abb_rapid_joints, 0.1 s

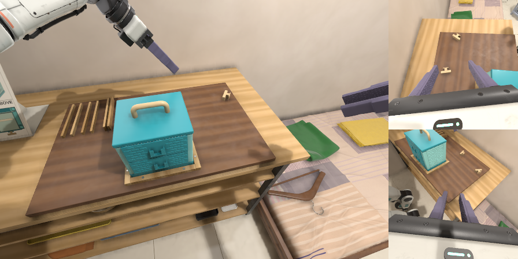R joints 48 100 -33 113 -50 66 -41, 419 -328 265, 40 58 -71, 82 -57 0, 34. L joints 101 18 -96 43 -58 68 -43, 693 78 225, 26 -53 -81, -90 -44 0, 86. Torso joints 299. Base. Camera 149 -1 487, 67 -1 -74, -1 -100 0
T_ROB_R: MoveAbsJ [47.8,100.0,-32.7,113.1,-49.7,65.9,-40.5], vmax, fine, tool0;
T_ROB_R: g_MoveTo 33.9;
T_ROB_L: MoveAbsJ [100.9,18.3,-95.5,42.7,-57.7,68.3,-42.6], vmax, fine, tool0;
T_ROB_L: g_MoveTo 86.4;
Set_torso [299.4];
Set_base [0.0,0.0,0.0];

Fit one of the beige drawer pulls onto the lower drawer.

T_ROB_R: MoveAbsJ [47.9,100.2,-32.8,113.2,-49.4,65.9,-40.7], vmax, fine, tool0;
T_ROB_L: MoveAbsJ [101.0,18.5,-95.5,43.2,-57.8,68.3,-42.4], vmax, fine, tool0;
Set_base [42.1,0.0,-0.1];
